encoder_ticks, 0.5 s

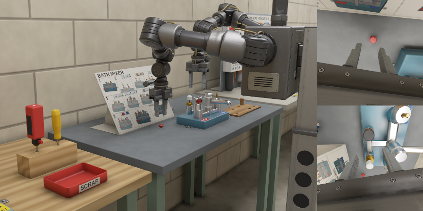R joints 114 16 -110 114 -67 16 91, 463 -109 997, 0 2 -100, -99 -10 0, 56. L joints 101 14 -117 95 -65 8 -24, 532 129 892, 0 0 -100, -24 -97 0, 39. Torso joints 727. Base. Camera -346 1535 1304, 52 -82 -22, -84 -54 1
3345,2233,793,3341,1281,2228,3080,56,3197,2212,721,3131,1307,2143,1780,39,727,0,0,2048

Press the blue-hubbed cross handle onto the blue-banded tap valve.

3284,2257,752,3114,1286,2235,3071,56,3174,2198,714,3106,1318,2128,1773,39,727,0,0,2048
